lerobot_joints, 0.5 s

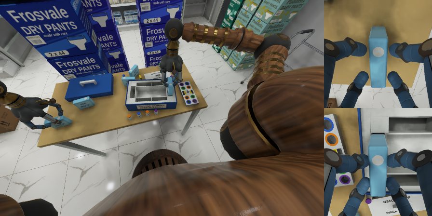R joints 60 88 -86 122 97 -96 36, 541 -252 156, -12 3 -99, 89 46 -9, 43, tips 0 -32 179, 31 0 179, 0 31 179, -31 0 179. L joints 79 81 -91 112 81 -93 75, 578 484 79, 0 0 -100, -73 -68 0, 58, tips 0 39 179, 39 0 179, 0 -38 179, -39 0 179. Torso joints 244. Base. Camera 98 -23 672, 47 -18 -86, -36 -93 0
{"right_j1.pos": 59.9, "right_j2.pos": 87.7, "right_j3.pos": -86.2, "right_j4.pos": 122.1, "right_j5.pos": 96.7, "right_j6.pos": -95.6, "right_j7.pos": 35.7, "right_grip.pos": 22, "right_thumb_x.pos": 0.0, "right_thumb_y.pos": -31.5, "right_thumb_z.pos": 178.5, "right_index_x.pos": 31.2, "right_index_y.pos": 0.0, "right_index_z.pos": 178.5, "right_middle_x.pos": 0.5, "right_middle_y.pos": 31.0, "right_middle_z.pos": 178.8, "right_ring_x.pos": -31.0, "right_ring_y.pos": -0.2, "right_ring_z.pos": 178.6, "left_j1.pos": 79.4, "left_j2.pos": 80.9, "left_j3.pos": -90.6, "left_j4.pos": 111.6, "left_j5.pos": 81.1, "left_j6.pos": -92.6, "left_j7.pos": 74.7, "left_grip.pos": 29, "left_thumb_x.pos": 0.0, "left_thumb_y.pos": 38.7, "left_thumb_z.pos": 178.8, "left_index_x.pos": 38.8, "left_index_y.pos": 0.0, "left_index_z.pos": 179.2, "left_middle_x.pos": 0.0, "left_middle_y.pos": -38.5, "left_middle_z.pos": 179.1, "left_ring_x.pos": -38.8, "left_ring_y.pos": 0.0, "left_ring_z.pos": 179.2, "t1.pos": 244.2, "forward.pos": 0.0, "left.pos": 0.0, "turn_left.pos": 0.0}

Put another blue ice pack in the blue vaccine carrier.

{"right_j1.pos": 61.5, "right_j2.pos": 86.6, "right_j3.pos": -90.0, "right_j4.pos": 128.1, "right_j5.pos": 87.7, "right_j6.pos": -92.0, "right_j7.pos": 39.6, "right_grip.pos": 14, "right_thumb_x.pos": 0.0, "right_thumb_y.pos": -25.3, "right_thumb_z.pos": 176.1, "right_index_x.pos": 20.4, "right_index_y.pos": -1.8, "right_index_z.pos": 173.7, "right_middle_x.pos": -1.0, "right_middle_y.pos": 20.1, "right_middle_z.pos": 173.9, "right_ring_x.pos": -20.9, "right_ring_y.pos": 2.4, "right_ring_z.pos": 174.6, "left_j1.pos": 79.5, "left_j2.pos": 80.8, "left_j3.pos": -90.6, "left_j4.pos": 111.6, "left_j5.pos": 81.0, "left_j6.pos": -92.6, "left_j7.pos": 74.7, "left_grip.pos": 30, "left_thumb_x.pos": 0.0, "left_thumb_y.pos": 39.3, "left_thumb_z.pos": 178.9, "left_index_x.pos": 38.5, "left_index_y.pos": 0.0, "left_index_z.pos": 179.3, "left_middle_x.pos": 0.0, "left_middle_y.pos": -38.5, "left_middle_z.pos": 179.3, "left_ring_x.pos": -38.5, "left_ring_y.pos": 0.0, "left_ring_z.pos": 179.3, "t1.pos": 244.2, "forward.pos": 0.0, "left.pos": 0.0, "turn_left.pos": 0.0}
